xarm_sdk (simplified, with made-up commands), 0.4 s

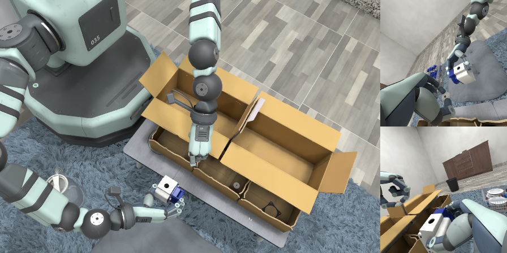R 557 -242 383, -4 95 -32, 100 5 1, 61, tips 11 3 104, 17 77 105, 3 77 105, -11 78 102. L 554 -140 443, 1 -6 -100, -56 82 -5, 6, tips 15 -25 90, 15 -51 91, 5 -37 55, -8 -35 49. Camera 657 -422 1175, -19 42 -89, 82 57 10
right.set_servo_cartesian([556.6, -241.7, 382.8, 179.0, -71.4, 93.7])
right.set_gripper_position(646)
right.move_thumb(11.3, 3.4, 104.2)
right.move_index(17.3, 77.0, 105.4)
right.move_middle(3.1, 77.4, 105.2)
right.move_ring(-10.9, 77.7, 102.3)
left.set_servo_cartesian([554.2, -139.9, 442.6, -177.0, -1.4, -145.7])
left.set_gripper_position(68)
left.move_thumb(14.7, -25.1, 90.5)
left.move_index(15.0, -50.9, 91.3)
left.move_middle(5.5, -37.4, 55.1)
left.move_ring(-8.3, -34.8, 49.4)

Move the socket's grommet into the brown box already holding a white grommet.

right.set_servo_cartesian([571.1, -278.7, 373.9, 181.2, -69.6, 91.6])
right.set_gripper_position(488)
right.move_thumb(16.5, 58.6, 83.4)
right.move_index(17.1, 41.7, 99.5)
right.move_middle(3.2, 59.3, 103.0)
right.move_ring(-10.5, 68.3, 102.4)
left.set_servo_cartesian([570.8, -130.3, 438.3, -174.2, 3.9, -131.4])
left.set_gripper_position(0)
left.move_thumb(15.0, -28.5, 89.0)
left.move_index(15.9, -47.6, 90.1)
left.move_middle(5.5, -37.5, 55.1)
left.move_ring(-8.3, -34.8, 49.3)
